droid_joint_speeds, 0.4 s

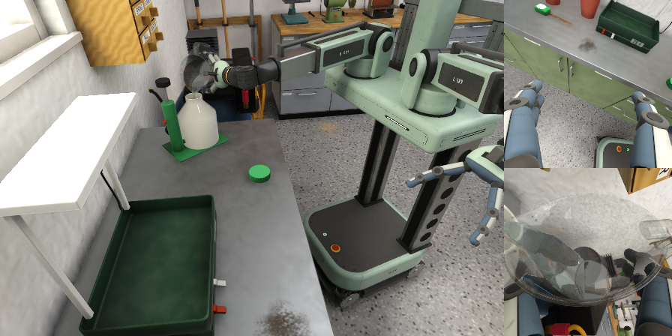R joints -11 88 127 -81 -79 107, 676 -293 1142, 36 -92 -17, -22 -26 94, 109, tips 0 -68 146, 12 59 147, -12 58 147. L joints 64 99 8 44 -80 33, 416 540 1102, 74 -4 -68, 7 -99 14, 126, tips 0 75 145, 12 -74 147, -12 -74 147. Torso joints 691. Camera 896 791 1537, -27 -74 -62, -93 37 -4

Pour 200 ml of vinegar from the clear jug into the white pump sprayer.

[0.05, 0.03, -0.035, 0.24, 0.14, 0.33, 0.25, 0.000, 0.000, 0.000, 0.000, 0.000, 0.000, 0.000, 0.000, 0.000, 0.00, 0.00, 0.000, 0.00, 0.00, 0.00, 0.00, 0.000, 0.000, 0.000, 0.000, 0.000, 0.000, 0.000, 0.000, 0.000, 0.000]
